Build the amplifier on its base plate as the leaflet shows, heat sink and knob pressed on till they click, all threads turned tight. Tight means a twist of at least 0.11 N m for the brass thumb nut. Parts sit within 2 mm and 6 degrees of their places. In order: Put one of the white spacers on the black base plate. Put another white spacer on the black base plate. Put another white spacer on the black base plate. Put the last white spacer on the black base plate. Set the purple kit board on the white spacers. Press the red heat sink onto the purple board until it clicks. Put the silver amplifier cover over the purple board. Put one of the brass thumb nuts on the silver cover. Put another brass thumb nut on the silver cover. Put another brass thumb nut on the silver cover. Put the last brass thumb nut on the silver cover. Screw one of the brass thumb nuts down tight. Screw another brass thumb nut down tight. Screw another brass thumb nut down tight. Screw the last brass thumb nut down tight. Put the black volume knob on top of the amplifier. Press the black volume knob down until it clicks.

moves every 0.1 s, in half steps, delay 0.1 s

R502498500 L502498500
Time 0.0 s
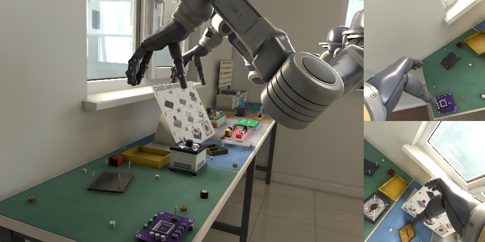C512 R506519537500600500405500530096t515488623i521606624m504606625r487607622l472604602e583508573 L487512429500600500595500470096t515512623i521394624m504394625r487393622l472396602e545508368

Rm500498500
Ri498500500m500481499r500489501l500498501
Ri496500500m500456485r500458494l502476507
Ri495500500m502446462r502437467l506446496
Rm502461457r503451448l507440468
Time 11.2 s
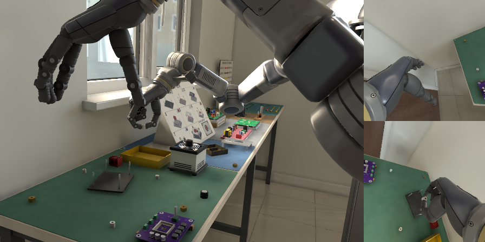C512 R473551466492600495417490444001t517535606i519556608m507544563r490542556l478541551e547534535 L470512358500600500600500498096t515512623i521394624m504394625r487393622l472396602e543508315

R479514494500514500500
R467524491500522500500
R458532487500528500500
R452538486500532502500t502506498m500501500r500501499l500501500
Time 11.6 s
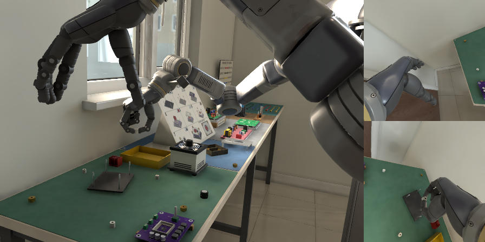C512 R465556464492600496410491458001t517535606i519556608m507544563r490542556l478541551e543536530 L470512357500600500600500498096t515512623i521394624m504394625r487393622l472396602e543508315

R450538486500534502500
R450538486500534500500
R448538483502534500500e462500457
R448540485502536502500e462498455
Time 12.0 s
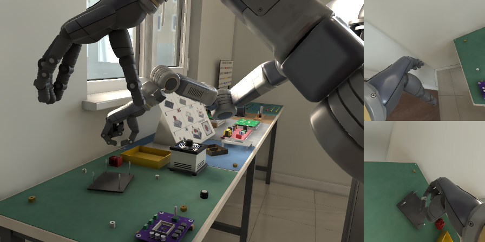C512 R453565460491600499402491483001t519535606i519556608m507545563r490543556l478542551e536537521 L470512357500600500600500498096t515512623i521394624m504394625r487393622l472396602e543508315

R450540486500534502500
R454540486500532502500
R458540487500528502500
R471536492500520500500
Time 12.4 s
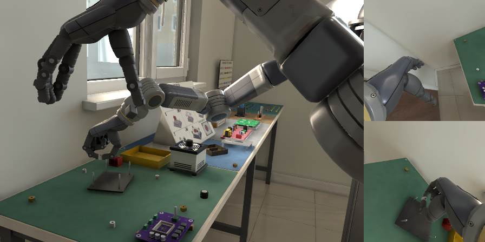C512 R442575457491600501401490507001t519535606i519556608m507545563r490543556l478542551e529538510 L470512357500600500600500498096t515512623i521394624m504394625r487393622l472396602e543508315

R484528497500512500500
R496514501
hold
R502498502
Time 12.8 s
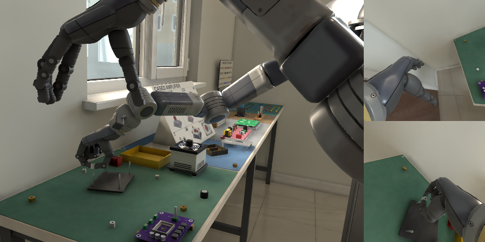C512 R440579456491600501401491513001t519535606i519556608m507545563r490543556l478542551e528538507 L470512357500600500600500498096t515512623i521394624m504394625r487393622l472396602e543508315

R502500500
hold
hold
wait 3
R499502504501500496500
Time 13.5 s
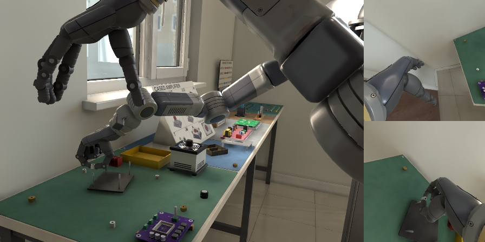C512 R440579456491600501401491513001t519535606i519556608m507545563r490543556l478542551e528538507 L470512357500600500600500498096t515512623i521394624m504394625r487393622l472396602e543508315

R498508508503500495500
R498510508503500495500
R499514506501500496500
R502516502
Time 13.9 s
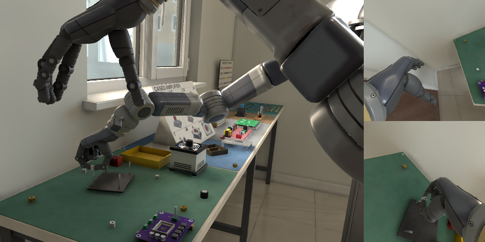C512 R439581457495600503401494513001t519535606i519556608m507545563r490543556l478542551e527538506 L470512357500600500600500498096t515512623i521394624m504394625r487393622l472396602e543508315

R504520501
R504532501e501502496
R502546502500500498500t500504499e502506492
R500546502e504512491
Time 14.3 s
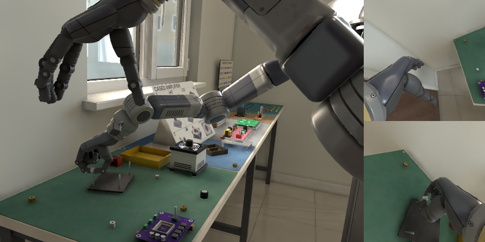C512 R440585457495600503401494513001t519535605i519556608m507545563r490543556l478542551e528538506 L470512357500600500600500498096t515512623i521394624m504394625r487393622l472396602e543508315

R502536500t500506498i501494497
R504518501
hold
R502498500
